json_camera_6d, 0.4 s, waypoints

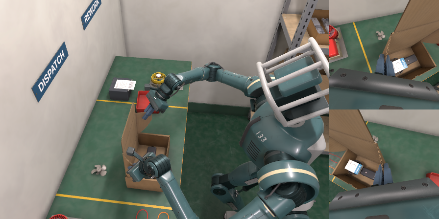R -91 30 1252, -60 72 34, -44 -66 61, 3. L -127 226 1065, -52 21 83, 64 -54 54, 3. Base. Camera 1120, 0 -69 -72
{"right": {"position": [-0.091, 0.030, 1.252], "rotation": [-0.665, -0.218, -0.715, -0.439, -0.659, 0.610], "gripper": 0.003}, "left": {"position": [-0.127, 0.226, 1.065], "rotation": [-0.561, -0.814, -0.151, 0.642, -0.543, 0.540], "gripper": 0.003}, "base": [0.000, 0.000, 0.000]}

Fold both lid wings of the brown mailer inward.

{"right": {"position": [-0.086, 0.043, 1.241], "rotation": [-0.741, -0.427, -0.519, -0.061, -0.726, 0.685], "gripper": 0.004}, "left": {"position": [-0.117, 0.215, 1.076], "rotation": [-0.710, -0.627, -0.320, 0.305, -0.684, 0.663], "gripper": 0.004}, "base": [0.000, 0.000, 0.000]}
